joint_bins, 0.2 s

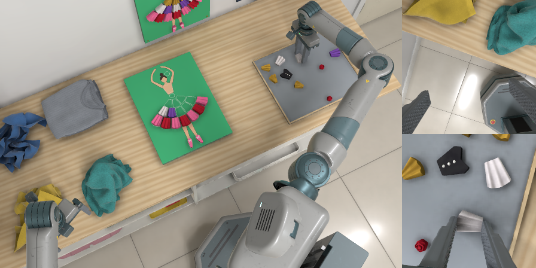R joints 95 94 -106 79 -87 87 -79, 355 -770 826, -13 6 -99, 89 -44 -14, 40. L joints 123 52 -104 102 -68 98 -131, 560 322 1104, 0 0 -100, 0 -100 0, 128. Torso joints 641. Base. Camera 118 228 2479, 21 -27 -94, -81 -59 -1

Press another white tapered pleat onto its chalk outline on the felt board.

128 128 128 128 128 128 127 67 128 128 128 128 128 128 128 255 128 128 128 128
